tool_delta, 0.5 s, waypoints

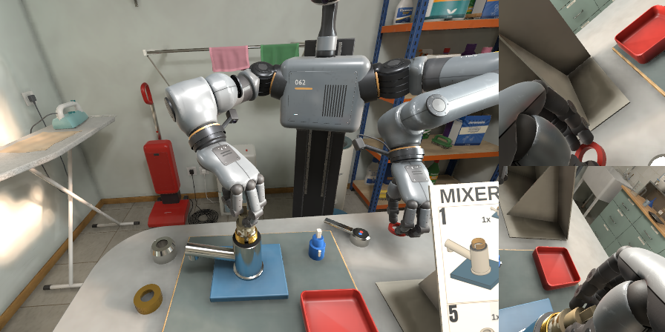R -19 278 346, 4 100 -4, 67 -6 -74, 15, tips 16 30 123, 25 61 125, 6 61 125, -13 41 58. L 312 366 401, 0 100 1, -4 -1 100, 19, tips 17 -27 123, 25 -61 123, 6 -65 124, -13 -42 57. Base. Camera 453, -2 46 89, 100 4 0

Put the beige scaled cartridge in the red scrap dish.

R501502465500500500486t503524491i499483493m500487493r500501498 L500501500500500500486t502488496i500505498m500508497r500500500 B500500500
